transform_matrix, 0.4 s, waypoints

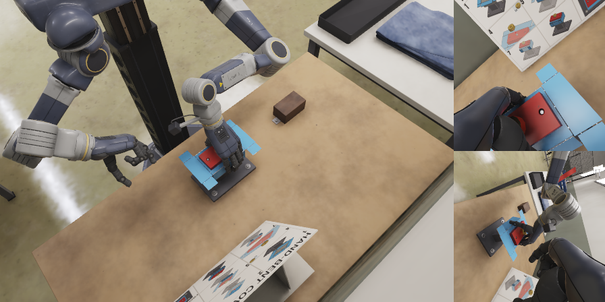R 400 -297 277, 53 6 -85, -11 99 0, 43, tips 15 7 124, 15 87 125, 6 43 74, -10 40 66, -21 39 59. L 428 -83 115, -23 1 -97, -97 4 23, 88, tips 15 5 125, 21 -98 126, 4 -99 127, -12 -98 122, -28 -98 106. Base. Camera 867 -364 1005, -42 30 -86, 67 74 -7
right matrix: -0.842 -0.105 0.529 0.400 -0.089 0.994 0.056 -0.297 -0.532 0.000 -0.847 0.277; gripper: 0.043; thumb: 0.015 0.007 0.124; index: 0.015 0.087 0.125; middle: 0.006 0.043 0.074; ring: -0.010 0.040 0.066; little: -0.021 0.039 0.059
left matrix: -0.040 -0.974 -0.225 0.428 -0.999 0.039 0.010 -0.083 -0.001 0.225 -0.974 0.115; gripper: 0.088; thumb: 0.015 0.005 0.125; index: 0.021 -0.098 0.126; middle: 0.004 -0.099 0.127; ring: -0.012 -0.098 0.122; little: -0.028 -0.098 0.106
base: 0.000 0.000 0.000

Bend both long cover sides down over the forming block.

right matrix: -0.842 -0.105 0.529 0.400 -0.090 0.994 0.055 -0.297 -0.532 -0.001 -0.847 0.276
left matrix: -0.037 -0.999 -0.001 0.429 -0.999 0.037 0.005 -0.082 -0.005 0.001 -1.000 0.115; gripper: 0.072; thumb: 0.013 -0.026 0.126; index: 0.021 -0.082 0.128; middle: 0.004 -0.093 0.126; ring: -0.012 -0.095 0.123; little: -0.028 -0.099 0.106
